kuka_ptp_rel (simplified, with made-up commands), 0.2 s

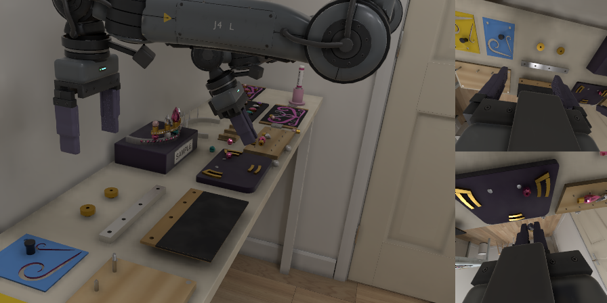R joints -4 -6 -19 79 -3 -109 20, 262 -90 898, -51 -8 -85, 9 -100 5, 14. L joints -1 0 4 99 -2 -98 -2, 426 269 991, 0 0 -100, 0 -100 0, 94. Torso joints 677. Base. Camera 29 817 1247, 27 -88 -38, -94 -33 8

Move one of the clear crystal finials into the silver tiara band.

R: PTP_REL {A1 -1.00, A2 8.25, A3 -6.99, A4 9.65, A5 2.88, A6 2.68, A7 9.76}
R: GRIP(0.0)
